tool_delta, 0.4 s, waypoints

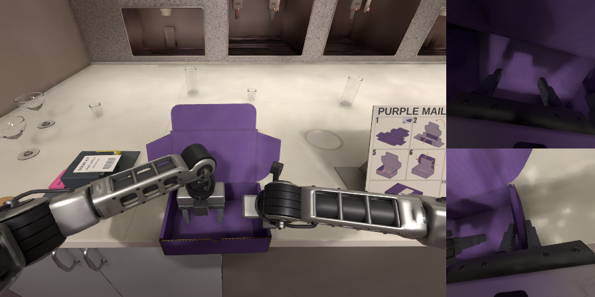R 95 470 332, -3 86 52, 100 3 0, 21. L -52 496 325, 0 100 1, 100 0 3, 76. Base. Head -1 38. Camera 511, 0 62 79, 100 0 0

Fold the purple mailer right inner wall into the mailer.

R498506501497498499479 L498498514500500502499 B500500500
